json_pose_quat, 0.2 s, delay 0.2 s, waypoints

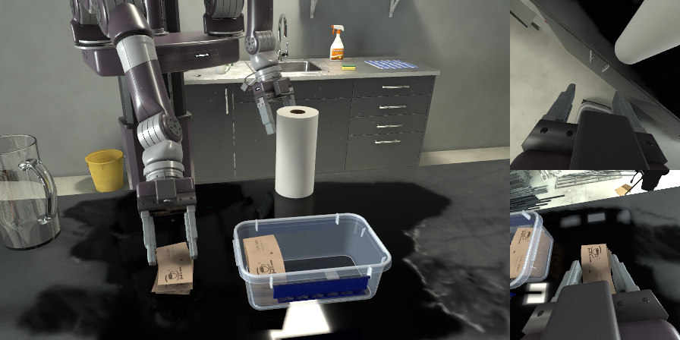R 727 -245 43, 71 -21 -67, -28 -96 1, 55. L 425 171 99, 43 6 -90, 14 -99 0, 71. Camera 1259 -400 445, -78 46 -42, 50 86 0
{"right": {"position": [0.727, -0.245, 0.043], "rotation": [0.060, 0.905, -0.128, 0.401], "gripper": 0.055}, "left": {"position": [0.425, 0.171, 0.099], "rotation": [0.014, -0.972, -0.069, -0.222], "gripper": 0.071}}

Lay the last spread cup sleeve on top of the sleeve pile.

{"right": {"position": [0.726, -0.246, 0.036], "rotation": [0.062, 0.906, -0.126, 0.399], "gripper": 0.053}, "left": {"position": [0.425, 0.171, 0.098], "rotation": [0.015, -0.972, -0.067, -0.225]}}
